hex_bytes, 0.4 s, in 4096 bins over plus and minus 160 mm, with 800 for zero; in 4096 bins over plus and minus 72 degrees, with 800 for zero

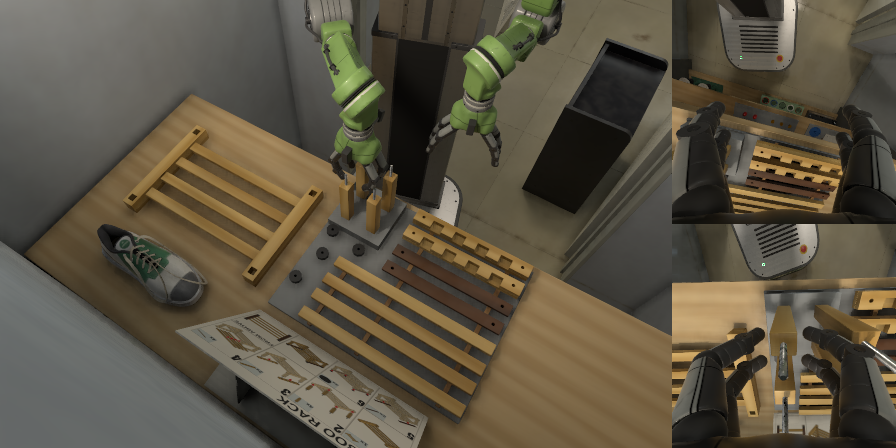R 11 885 624, 0 100 0, 84 0 -55, 41, tips 18 -28 146, 18 29 146, -18 29 146, -18 -29 146. L 254 885 689, 0 100 -1, 96 0 -29, 126, tips 18 74 147, 18 -74 147, -18 -74 147, -18 74 147. Base. Camera 1024, -4 87 49, 100 4 0

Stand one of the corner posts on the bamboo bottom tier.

8007FD87D800800800AB4800800800800800800800800800800800800800800800800800800000800800800800800800800800800800800800800800800
